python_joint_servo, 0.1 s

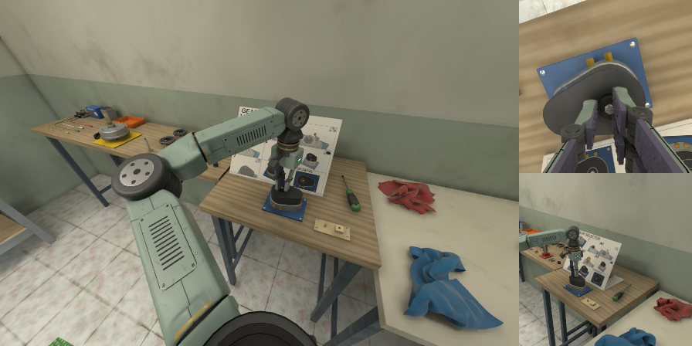R joints -45 103 76 104 73 100 155, 687 -78 953, 0 0 -100, 61 79 0, 15. Torso joints 615. Base. Camera 241 0 1357, 78 1 -62, 1 -100 0
arm.servo_j([-0.781, 1.802, 1.320, 1.822, 1.275, 1.749, 2.704])
arm.gripper.move(0.015)
torso.move(0.615)
base.move(0.000, 0.000, 0.000)

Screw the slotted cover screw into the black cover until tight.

arm.servo_j([-0.782, 1.802, 1.323, 1.820, 1.280, 1.750, 2.705])
arm.gripper.move(0.029)
base.move(0.000, 0.000, 0.001)
